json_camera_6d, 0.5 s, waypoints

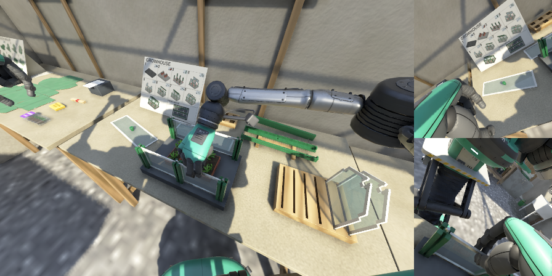R -26 97 406, -11 75 65, -46 54 -71, 0, tips 16 40 124, 24 53 126, 7 54 125, -10 43 56, -22 42 51. L -486 -108 356, -1 72 70, -25 67 -69, 19, tips 15 -23 124, 15 -70 125, 7 -44 74, -10 -40 66, -21 -39 59. Base. Head -6 37. Camera 495, 1 -72 -70
{"right": {"position": [-0.026, 0.097, 0.406], "rotation": [0.883, 0.373, -0.284, -0.456, 0.542, -0.706], "gripper": 0.000, "thumb": [0.016, 0.040, 0.124], "index": [0.024, 0.053, 0.126], "middle": [0.007, 0.054, 0.125], "ring": [-0.010, 0.043, 0.056], "little": [-0.022, 0.042, 0.051]}, "left": {"position": [-0.486, -0.108, 0.356], "rotation": [0.968, 0.184, -0.171, -0.251, 0.674, -0.695], "gripper": 0.019, "thumb": [0.015, -0.023, 0.124], "index": [0.015, -0.070, 0.125], "middle": [0.007, -0.044, 0.074], "ring": [-0.010, -0.040, 0.066], "little": [-0.021, -0.039, 0.059]}, "base": [0.000, 0.000, 0.000], "head": [-0.099, 0.641]}

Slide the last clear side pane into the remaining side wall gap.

{"right": {"position": [-0.025, 0.098, 0.406], "rotation": [0.883, 0.373, -0.285, -0.456, 0.542, -0.706], "gripper": 0.012, "thumb": [0.015, 0.032, 0.124], "index": [0.025, 0.062, 0.126], "middle": [0.007, 0.061, 0.125], "ring": [-0.010, 0.042, 0.057], "little": [-0.022, 0.041, 0.052]}, "left": {"position": [-0.486, -0.108, 0.357], "rotation": [0.968, 0.183, -0.172, -0.251, 0.672, -0.697], "gripper": 0.019, "thumb": [0.015, -0.023, 0.124], "index": [0.015, -0.070, 0.125], "middle": [0.007, -0.044, 0.074], "ring": [-0.010, -0.040, 0.066], "little": [-0.020, -0.039, 0.059]}, "base": [0.000, 0.000, 0.000], "head": [-0.097, 0.641]}
